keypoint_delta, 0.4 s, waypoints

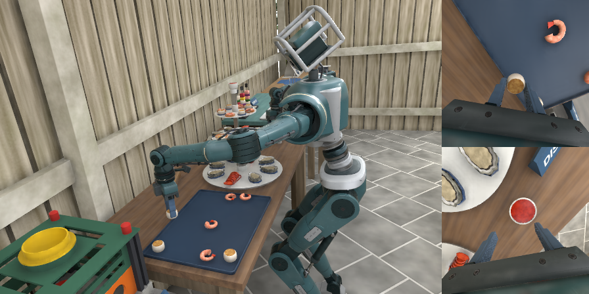R 258 576 1740, -1 100 -1, 92 2 39, 78. L -235 587 992, -1 100 0, 42 1 -91, 37. Base. Camera 1446, -4 35 94, 99 10 0

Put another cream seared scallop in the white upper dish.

R500500500 L555432619505499507496499492
